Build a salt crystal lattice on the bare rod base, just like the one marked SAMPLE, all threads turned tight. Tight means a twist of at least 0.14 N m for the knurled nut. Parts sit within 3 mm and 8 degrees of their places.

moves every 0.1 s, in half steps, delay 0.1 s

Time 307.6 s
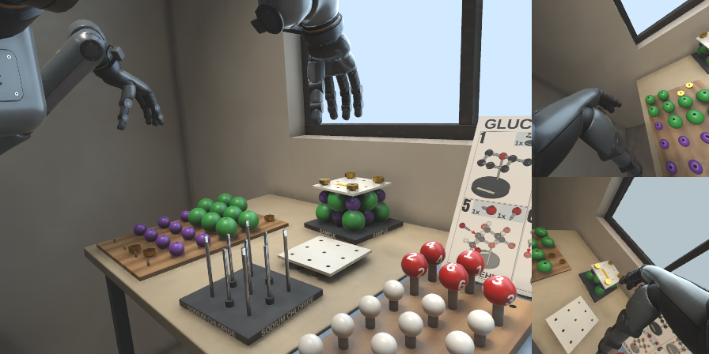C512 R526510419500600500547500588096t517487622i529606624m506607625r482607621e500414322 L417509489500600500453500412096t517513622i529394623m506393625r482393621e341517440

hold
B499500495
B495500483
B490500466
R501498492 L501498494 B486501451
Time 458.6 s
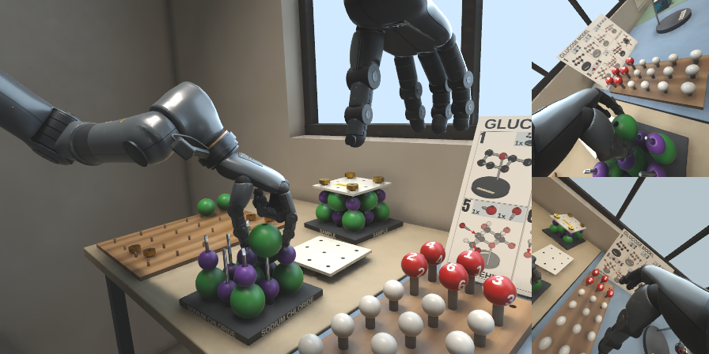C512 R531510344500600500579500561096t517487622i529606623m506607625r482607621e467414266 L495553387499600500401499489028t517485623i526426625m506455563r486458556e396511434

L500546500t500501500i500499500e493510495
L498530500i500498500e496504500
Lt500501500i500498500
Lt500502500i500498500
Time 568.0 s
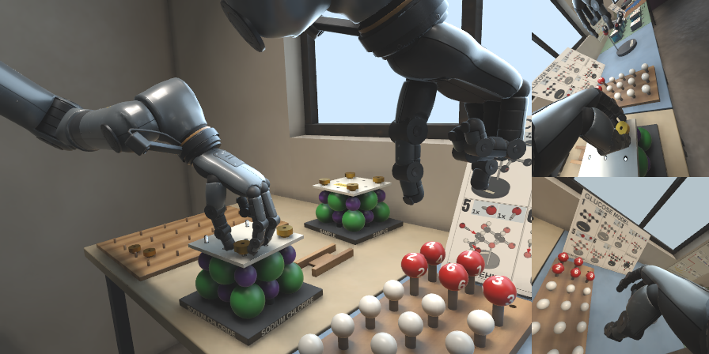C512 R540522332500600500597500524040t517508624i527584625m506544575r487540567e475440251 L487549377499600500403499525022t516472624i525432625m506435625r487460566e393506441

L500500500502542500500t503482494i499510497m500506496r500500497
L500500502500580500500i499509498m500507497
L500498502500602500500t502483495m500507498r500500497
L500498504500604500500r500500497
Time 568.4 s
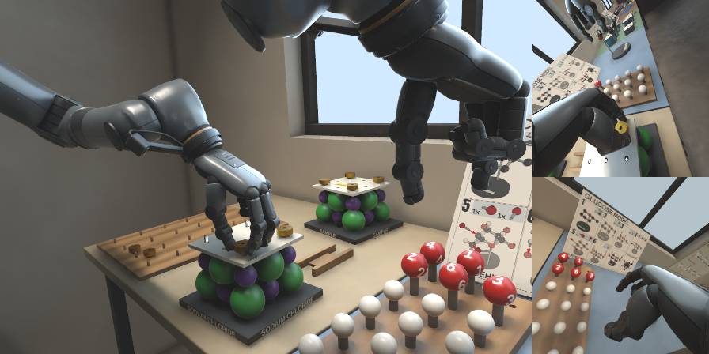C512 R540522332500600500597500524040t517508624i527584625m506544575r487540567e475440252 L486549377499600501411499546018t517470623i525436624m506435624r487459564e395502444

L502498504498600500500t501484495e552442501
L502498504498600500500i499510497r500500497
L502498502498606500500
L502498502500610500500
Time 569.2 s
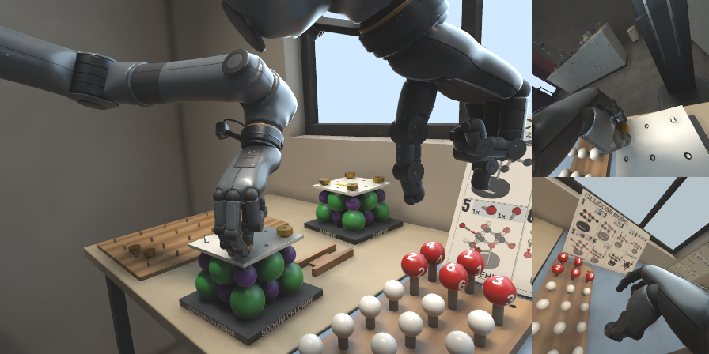C512 R540522332500600500597500524040t517508624i527584625m506544575r487540567e475440251 L487549378501600500546500589018t517470623i525435625m506435624r487459558e421486430

L500496500502570500500t500501500i500499500m500499500r500501501
L500498500502522500500t500501500i500499500
L498498500502474502500t500501500i500499500m500498500
L498498502502432500500t500502500i500498500m500498500e467512563
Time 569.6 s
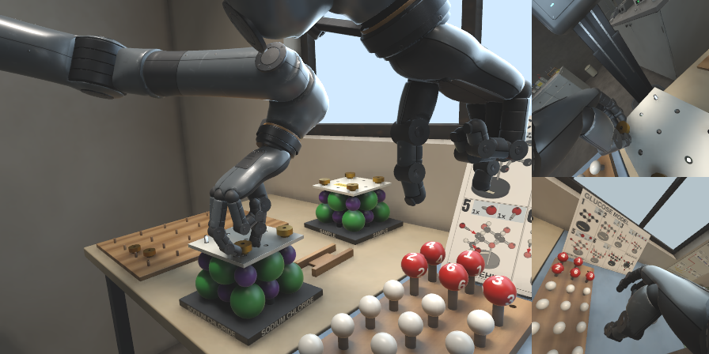C512 R540522332500600500597500524040t517508624i527584625m506544575r487540567e475440251 L487549377500600500582500557021t517472623i525433625m506434624r487459558e429482417

L496500502500404500500i500498500m500497500
L496500502498390500500m500499500
L498500500498388500500e424520589
L498500500500392500500t500502500r500500504
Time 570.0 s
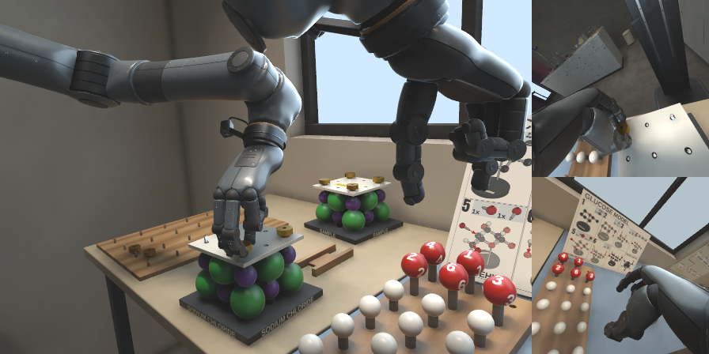C512 R540522332500600500597500524040t517508624i527584625m506544575r487540567e475440251 L487549378500600501532499595025t517473623i526431625m506431624r487459558e418487433

L496502500500394500500m500499500r500500505
L496502496498398500500e429530542
L498502496498402498500r500500502e433550520
L498500496498400498500t499496500i500505500m500505500r500500504
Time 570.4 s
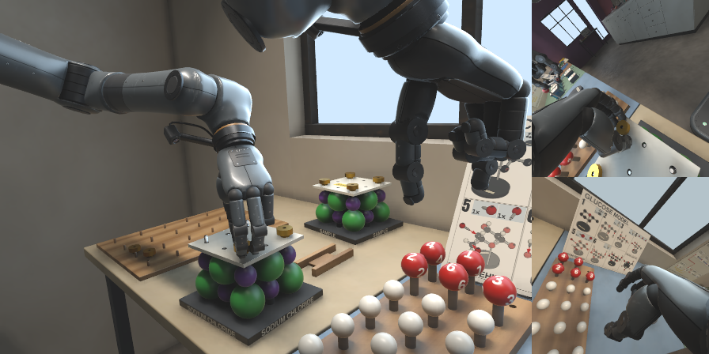C512 R540522332500600500597500524040t517508624i527584625m506544575r487540567e475440251 L487549378499600501456498590027t517475623i526431625m506431624r487460563e404490446

L500500496500398498500i499506500m500505500
L500500496502400498500t500496500i499506500m500505500
L502500498502416498500i500502499m500501500
L500500500500440498500t501495499i500504499m500502499r500500499
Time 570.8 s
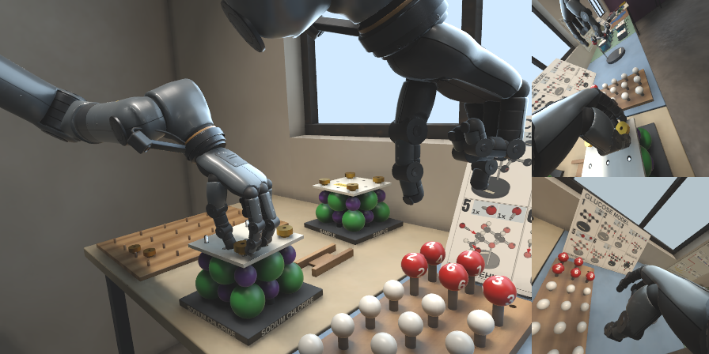C512 R540522332500600500597500524040t517508624i527584625m506544575r487540567e475440251 L486549377499600500407499537021t516472624i525434625m506435625r487460567e394503443

L500500500500470500500t502487497i500506498m500505498r500500497
L500500500502490500500t503481494i499509497m500508496
Lt502486496i499507498m500506498r500500497
Lt502489497i500506499m500504499r500500497
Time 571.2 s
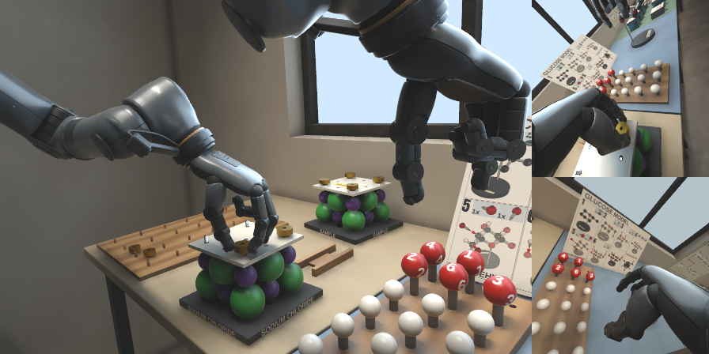C512 R540522332500600500597500524040t517508624i527584625m506544575r487540567e475440252 L487549377500600500401500511018t516471623i525436625m506436624r487459564e393509438

L500500500500508500500r500500497
L500500500500528500500r500500497
L500500502500554500500r500500497
L500500502500582500500
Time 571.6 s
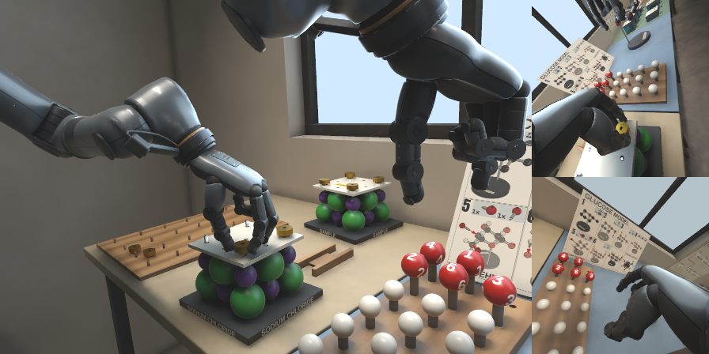C512 R540522332500600500597500524040t517508624i527584625m506544575r487540567e475440252 L487549377500600500402500519019t517471623i525435625m506436624r487459561e393508440

L500500502500600500500t501487496i499507498m500505498r500499498
L500502504500602500500t501485495i499508497r500499498
L500502504500600502500t501484495i499510497m500506497e552442499
L502500504500600502500r500499499
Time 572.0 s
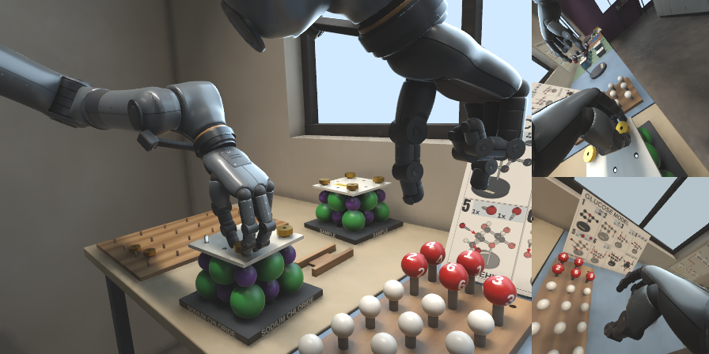C512 R540522332500600500597500524040t517508624i527584625m506544575r487540567e475440252 L487549378500600501435499576018t517470623i525435625m506436624r487459558e399493447

L502500502498602500500
L500498502498604500500r500499499
L500498500500610502500
L502500500500612502500
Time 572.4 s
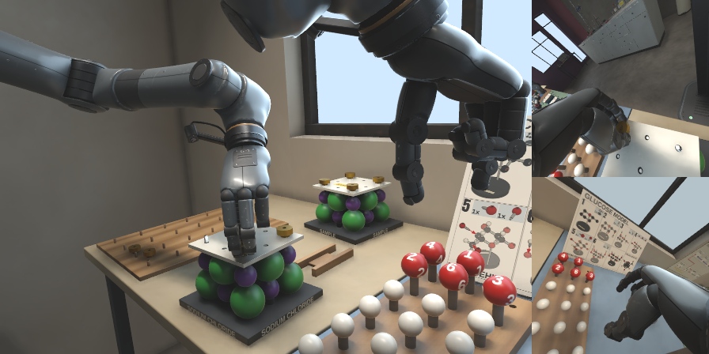C512 R540522332500600500597500524040t517508624i527584625m506544575r487540567e475440251 L487549378501600500505500600018t517470623i525434625m506436624r486458557e413488439

L500498500500612502500t501487496i499510497m500506498
L500498500502596500500t500494498i500504499m500503499
L500498500502572500500t500501500i500499500m500499500e540476432
L498498502502528500500
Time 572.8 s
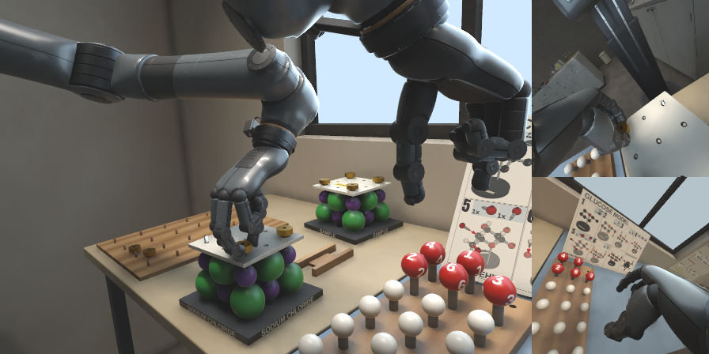C512 R540522332500600500597500524040t517508624i527584625m506544575r487540567e475440251 L487549377501600499574500567018t517470623i525434625m506436624r486457556e427484420

L498500502502480502500t500501500i500498500m500498500
L498502502502436502500t500502500i500498500m500497500
L498500502500406500500t500502500i500498500
L496500502500390500500t500502500i500498500e429522601
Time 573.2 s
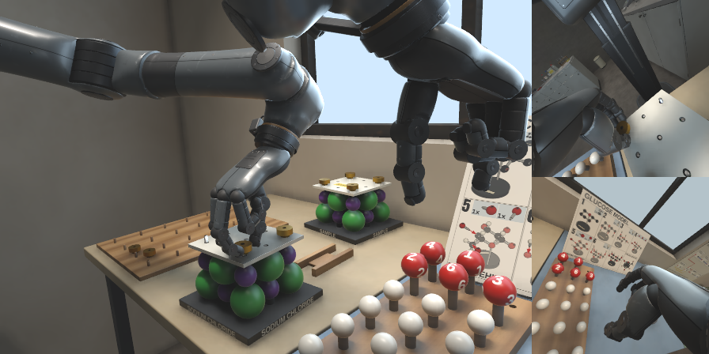C512 R540522332500600500597500524040t517508624i527584625m506544575r487540567e475440251 L487549377500600500569500573023t516472623i525432625m506434624r486457556e427484422

L496500502500386500500m500499500r500501503
L496500500498390500500r500501504
L496500498498394500500t500501500r500501505
L498502496500398500500r500501505e432524544
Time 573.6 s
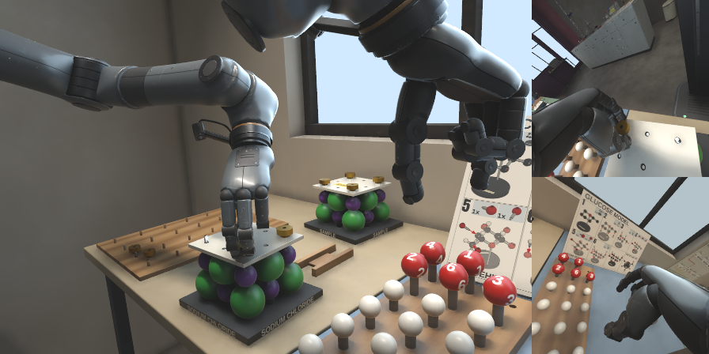C512 R540522332500600500597500524040t517508624i527584625m506544575r487540567e475440251 L487549378500600501494499600026t516474623i526430625m506432624r487458559e411487441

L498502496500402498500e434548522
L498500496498402498500t500498501i499506500m500503501r500501505
L498498496498398498500t500497501i499507500m500504501
L500500496500398498500t500496500i499507499m500505500
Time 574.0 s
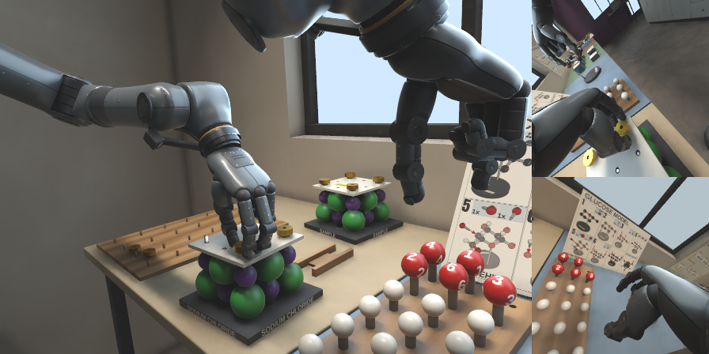C512 R540522332500600500597500524040t517508624i527584625m506544575r487540567e475440251 L487549378499600501428499570026t516474623i526431625m506432624r487459564e398496447

L502500496502414498500i500503499m500501499
L500500500502444498500t501496499i500504499m500503499
L500500502500492498500t502489497i499506498m500506498r500500497
L500500502500540500500t502482494i499510497m500509496
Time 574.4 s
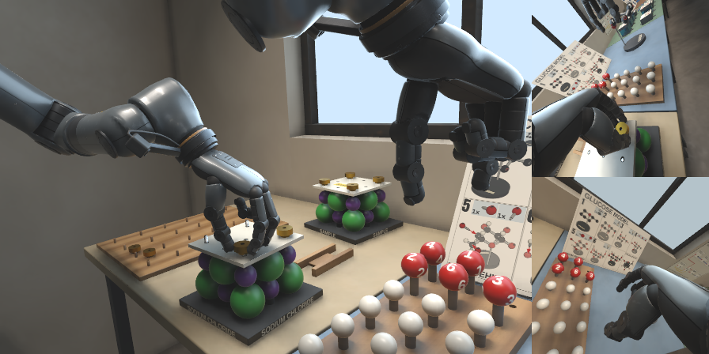C512 R540522332500600500597500524040t517508624i527584625m506544575r487540567e475440251 L487549377499600500401500517020t516472624i525436625m506434625r487460567e393508440

L498500504502578500500t502483495r500500497
L498500504500600500500t501483495m500508497r500500497
L500500504500604500500i499510497r500500497
L503498506500600500500r500500497
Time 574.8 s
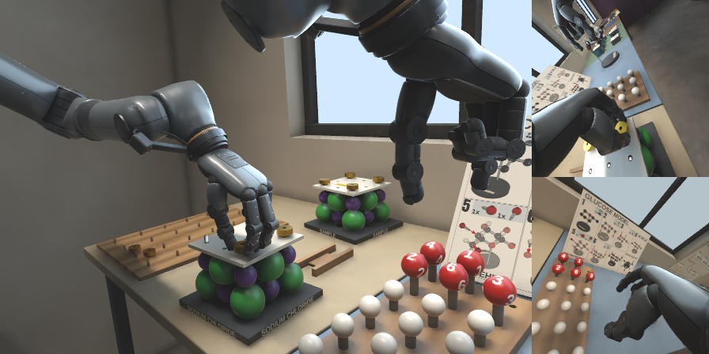C512 R540522332500600500597500524040t517508624i527584625m506544575r487540567e475440251 L486550377499600501421499561017t517470623i525436625m506435624r487460563e397497446

L503498506500600500500
L502498504498602500500r500499497
L502498504498606500500
L502498502498610500500
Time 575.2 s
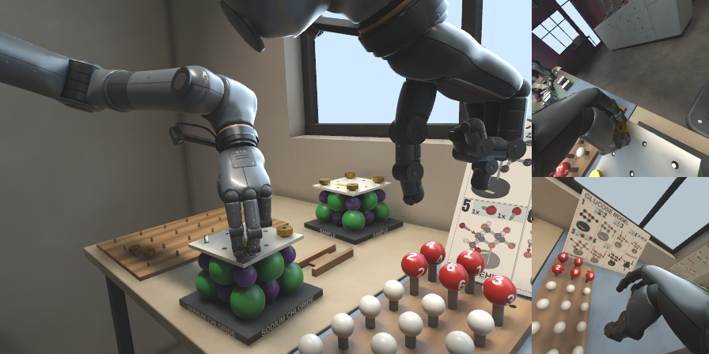C512 R540522332500600500597500524040t517508624i527584625m506544575r487540567e475440251 L486550377500600501484499599017t517469623i525436625m506435624r487459559e409487443

L502498502500612500500t500485495r500499498
L502498500500612500500t500486496
L502496500500598500500t500493499i500505499m500504499r500499500
L502496500500576500500t501500500i500499500m500501500r500501501
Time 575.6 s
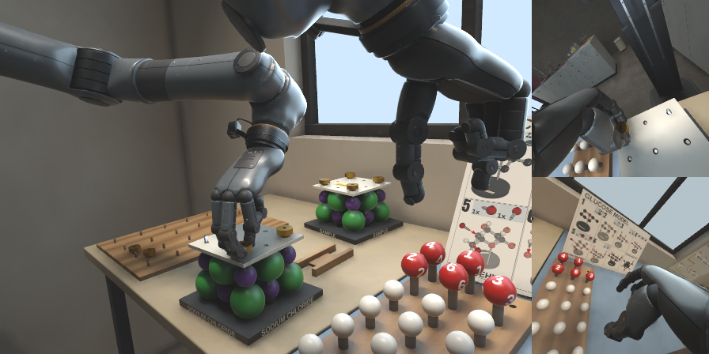C512 R540522332500600500597500524040t517508624i527584625m506544575r487540567e475440252 L487550378501600500560500580017t517469623i525436625m506435625r487458557e424485426

L502498500502534500500t501501500m500499500
L500498500502484500500t500501500i500499500m500498500e497496512
L498498502502440500500t499502499i500499499m500498499
L498500502500408500500t499503500i500498500m500497500
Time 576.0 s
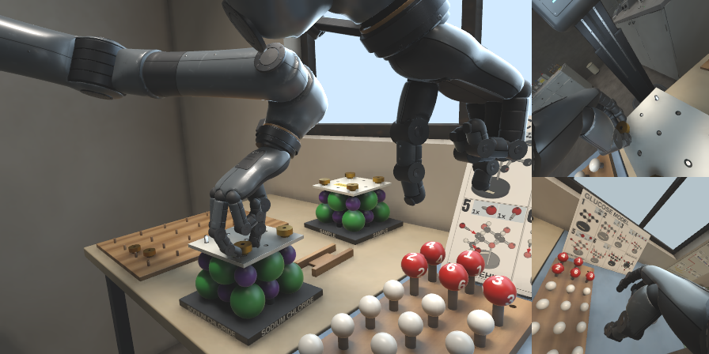C512 R540522332500600500597500524040t517508624i527584625m506544575r487540567e475440252 L487549377501600500579500562021t518471623i525433625m506433625r487459558e428482419

L498500500498394500500i500498500m500498500e434524594
L498500500498388500500
L498500500498390500500t500501500i500499500r500500502
L498500500500394500500r500500503
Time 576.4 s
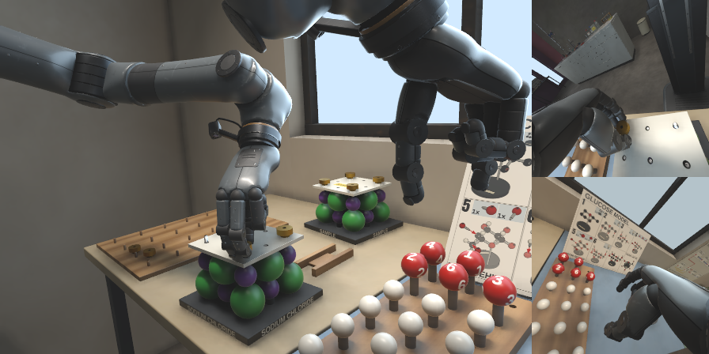C512 R540522332500600500597500524040t517508624i527584625m506544575r487540567e475440251 L487549378500600501516499599026t517474623i526431625m506431625r487459558e415487437

L496502498500398500500e432520546
L496502496498402498500e434544526
L498500496498402498500t500497501i500505500m500504500r500501506
L500500496500400498500t500496501i499506500m500506500r500501506
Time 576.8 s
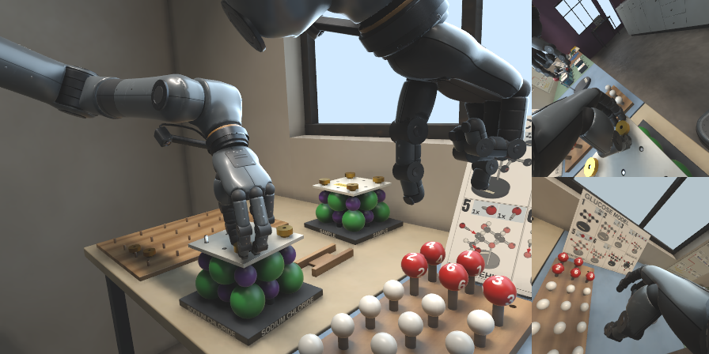C512 R540522332500600500597500524040t517508624i527584625m506544575r487540567e475440251 L487550378499600501443499582027t517474623i526431625m506431625r487459561e401492447

L500500496502400498500t500496500i499506500
L500500496502414498500t500498499i500503499m500501499
L502500498502436498500t501491497i500504498m500503498r500500499
L502500502502464500500t502485496i500506498m500507497r500500497
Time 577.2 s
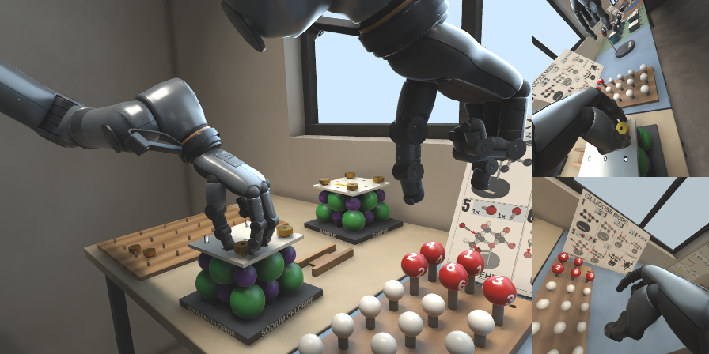C512 R540522332500600500597500524040t517508624i527584625m506544575r487540567e475440251 L486549377499600500404500526021t516472624i525435625m506434625r487460566e394505442

L500500502m500507497
Lt502488497r500500497
Lt501487496i500506498r500500497
L500500502500504500500t501484495i499507498m500508497r500500497
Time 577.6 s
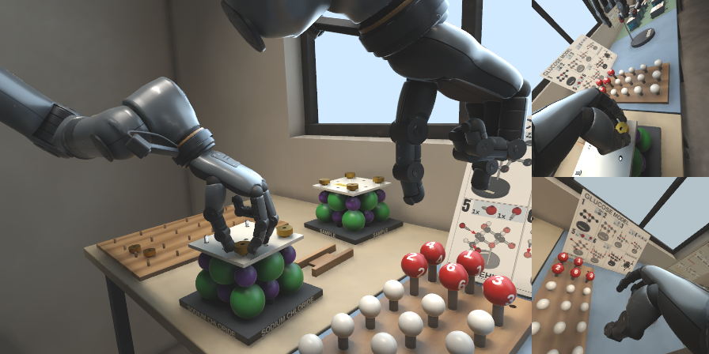C512 R540522332500600500597500524040t517508624i527584625m506544575r487540567e475440251 L486549377500600500401500511018t517470623i525436624m506435624r487460563e394509439

L500500502500522500500r500500497
L500500502500548500500t501483495i499508498m500509497r500500497
L500502504500578500500
L500502504500598500500
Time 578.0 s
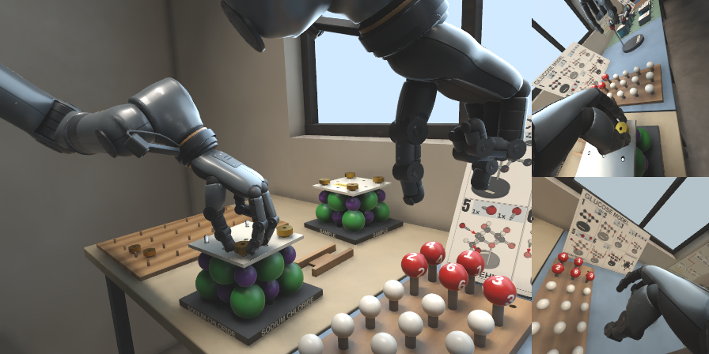C512 R540522332500600500597500524040t517508624i527584625m506544575r487540567e475440251 L486549377499600500404499528017t517470623i525436624m506435624r487460559e394505442

L501502506500604500500r500499499
L503500506498600500500
L503500506498598500500
L503500506500602500500r500499499
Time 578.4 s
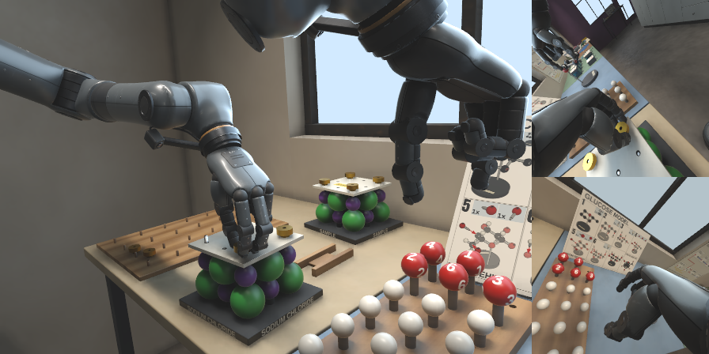C512 R540522332500600500597500524040t517508624i527584625m506544575r487540567e475440251 L486549377500600501447499585017t517470623i525436625m506435624r487459558e402490447

L504500504500606500500
L504500504498610500500
L504500502498612500500
L502500502500612500500
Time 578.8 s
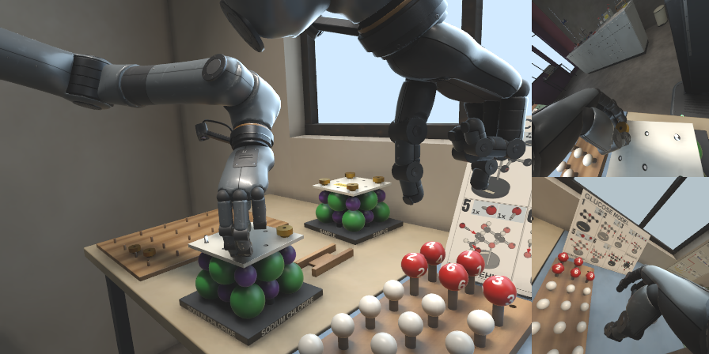C512 R540522332500600500597500524040t517508624i527584625m506544575r487540567e475440251 L487549378501600501521499598017t517469623i525436625m506435625r487458557e416486436

L502500502500602500500t500492498i500505499m500505498
L502500500502580502500t500501500i500501500m500501500
Li500499500m500499500
L500500502502488500500t500501500i500498500m500498500e497496510
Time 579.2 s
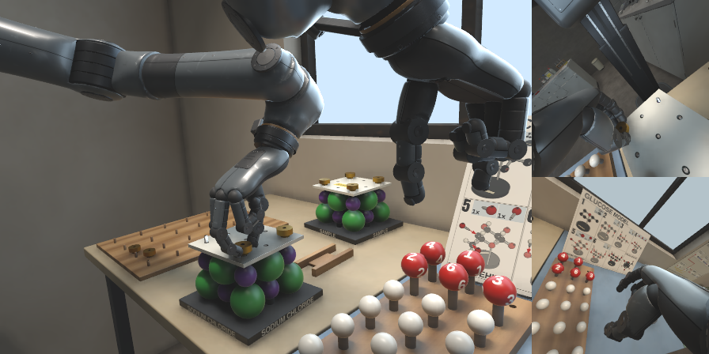C512 R540522332500600500597500524040t517508624i527584625m506544575r487540567e475440251 L487549378500600499580500560018t518470623i525435625m506434625r487458557e429483418

L498500502500444500500t500501500i500498500m500498500
L498502502500412500500t500503500i500498500m500498500
L498500502500394500500i500497500m500497500e432522596
L498500500498388500500
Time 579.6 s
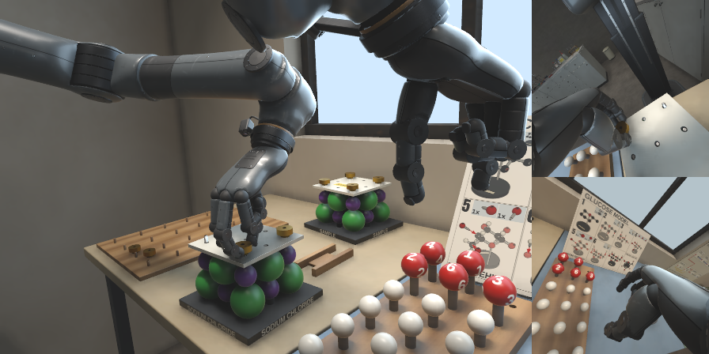C512 R540522332500600500597500524040t517508624i527584625m506544575r487540567e475440251 L487550378500600501557499582023t518472623i525432625m506432625r487458557e424485426

L498500500498388500500m500500499
L496500498500392500500m500501500
L496500498500398498500t500501500m500501500r500500501e430516550
L498500496498402498500i500501499e432540528
